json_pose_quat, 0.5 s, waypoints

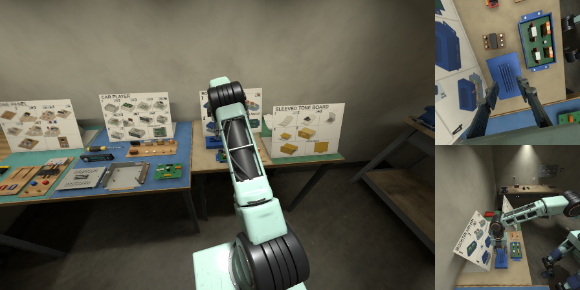R 677 -48 95, 0 1 -100, -99 15 0, 48. Base. Head -14 44. Camera 0 115 665, 70 -18 -69, -24 -97 0
{"arm": {"position": [0.677, -0.048, 0.095], "rotation": [0.001, -0.653, 0.757, 0.004], "gripper": 0.048}, "base": [0.000, 0.000, 0.000], "head": [-0.245, 0.767]}

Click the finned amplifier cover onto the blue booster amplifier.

{"arm": {"position": [0.678, -0.048, 0.060]}, "head": [-0.248, 0.765]}
